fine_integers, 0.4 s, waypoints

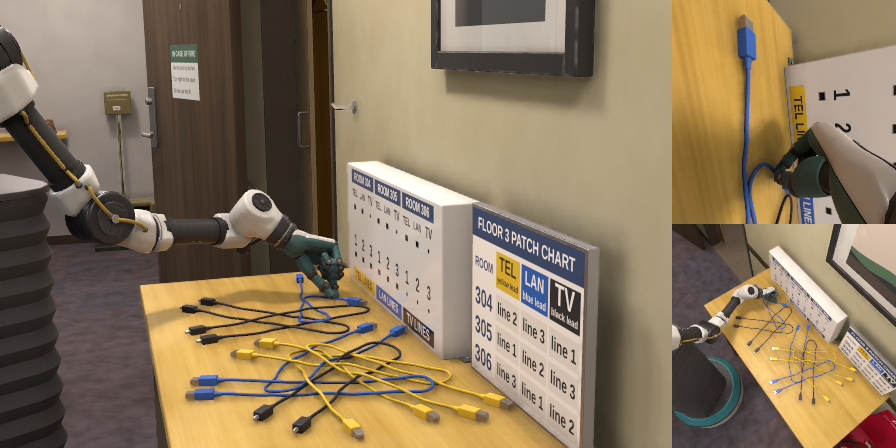R 588 -376 14, -3 -62 -79, 100 -4 0, 0, tips 14 43 124, 16 53 126, 6 44 66, -10 42 57, -22 42 53. Base. Camera -635 -1648 496, 68 70 -19, 71 -70 -2
58814,-37615,1422,18829,18003,-6505,0,1424,4347,12427,1637,5302,12561,619,4396,6600,-980,4240,5748,-2192,4158,5264,0,0,0

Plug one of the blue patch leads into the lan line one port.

58728,-37594,1220,18851,18040,-6522,2235,1551,2173,12375,1440,7445,12459,623,4411,7276,-974,4125,6305,-2154,3999,5811,5,7,0
